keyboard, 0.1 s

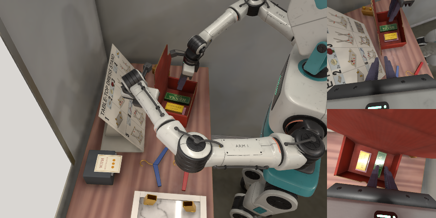R 82 960 916, -21 98 6, 13 -3 99, 19. L -65 854 701, 11 92 37, 96 0 -28, 20. Base. Camera 1066, 0 78 63, 100 0 0

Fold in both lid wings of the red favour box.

R> d2 r12 w6 i1 q4 l1
